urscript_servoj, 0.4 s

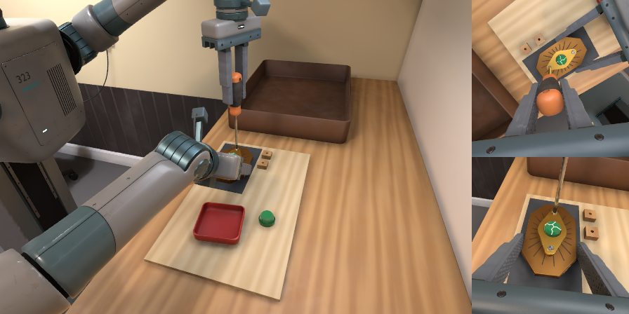R joints 76 51 -79 115 -82 45 -21, 583 -67 829, 16 76 -63, 98 -20 0, 88. L joints 120 13 -103 85 -60 88 32, 594 -1 987, 0 0 -100, -60 -80 0, 33. Torso joints 522. Base. Camera 674 -622 1256, -10 81 -58, 99 11 -2
servoj([1.3336, 0.8817, -1.3765, 2.0154, -1.4324, 0.7859, -0.3593]) # right
rq_move(81) # right
servoj([2.0995, 0.2215, -1.7946, 1.4892, -1.0519, 1.5287, 0.5514]) # left
rq_move(190) # left
set_torso([0.522])
set_base([0.000, 0.000, 0.0000])

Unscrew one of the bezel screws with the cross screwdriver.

servoj([1.3347, 0.8811, -1.3763, 2.0147, -1.4310, 0.7875, -0.3588]) # right
rq_move(100) # right
servoj([2.2101, 0.1782, -1.9765, 1.4850, -0.9117, 1.4025, 1.5272]) # left
rq_move(255) # left
